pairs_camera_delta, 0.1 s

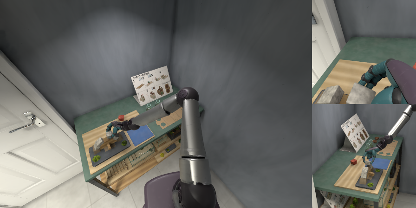R -321 208 788, -58 77 25, -54 -60 59, 35, tips 15 21 124, 23 71 125, 6 71 125, -10 42 56, -22 42 51. Camera 839, 0 -71 -71

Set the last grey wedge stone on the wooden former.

position x=+1 y=+3 z=+4 rotation rx=-0.1 ry=+0.0 rz=+0.0 grip=-15 thumb thumb_x=+1 thumb_y=+15 thumb_z=-3 index index_x=-1 index_y=-7 index_z=-2 middle middle_x=-1 middle_y=-7 middle_z=-2 ring ring_x=+0 ring_y=-1 ring_z=+1 little little_x=+1 little_y=+0 little_z=+0
